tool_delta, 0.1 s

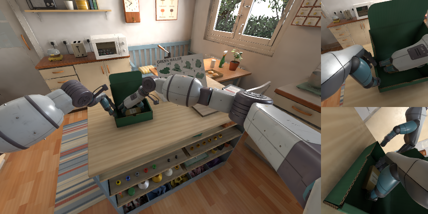R -179 522 636, -14 91 39, -94 0 -33, 95, tips 22 1 154, 30 116 155, 6 117 155. L -275 462 562, 36 92 12, 42 -4 -91, 47, tips 22 -25 153, 31 -93 154, 6 -93 154. Base. Head -19 38. Camera 551, 0 61 79, 100 0 0

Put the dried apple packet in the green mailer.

R499500503500500500503t500499500i500502500m500501500 L495500514500499499502t499502501i499500500m500501500 B500500500 E500500
